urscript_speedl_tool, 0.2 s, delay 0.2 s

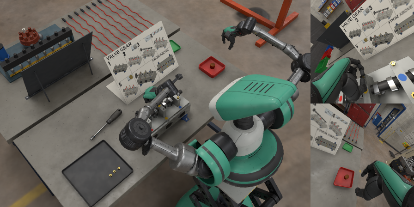R 363 1154 1270, 0 100 0, -43 0 90, 23, tips 15 21 125, 15 73 125, 6 44 74, -10 40 66, -21 39 59. L -29 1251 961, 0 100 -1, 79 -1 -61, 0, tips 17 -36 106, 23 -55 108, 6 -45 62, -10 -42 56, -22 -42 51. Base. Camera 1404, -1 80 61, 100 2 0

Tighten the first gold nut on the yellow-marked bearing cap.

speedl(in_tool([0.000, 0.000, 0.000, 0.00, 0.00, 0.00]), a=5) # right
rq_move(195) # right
set_thumb([0.000, 0.000, 0.000]) # right
set_index([0.000, 0.000, 0.000]) # right
set_middle([0.000, 0.000, 0.000]) # right
set_ring([0.000, 0.000, 0.000]) # right
set_little([0.000, 0.000, 0.000]) # right
speedl(in_tool([0.004, -0.004, -0.001, -0.01, -0.01, 1.73]), a=5) # left
rq_move(254) # left
set_thumb([0.000, 0.000, 0.000]) # left
set_index([0.000, 0.000, 0.000]) # left
set_middle([0.000, 0.000, 0.000]) # left
set_ring([0.000, 0.000, 0.000]) # left
set_little([0.000, 0.000, 0.000]) # left
set_base([0.000, 0.000, 0.00])
